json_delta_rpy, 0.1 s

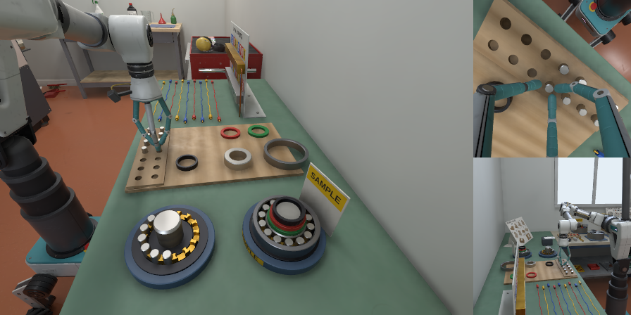R 451 -7 897, 0 0 -100, -26 96 0, 20, tips 0 -27 199, 9 6 200, -10 6 199. Base. Camera 658 -576 1270, 5 80 -60, 100 -4 3

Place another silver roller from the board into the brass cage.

{"arm": {"position": {"x": -0.9, "y": 0.3, "z": -0.7}, "rotation": {"roll": -0.2, "pitch": 0.2, "yaw": 0.0}}}
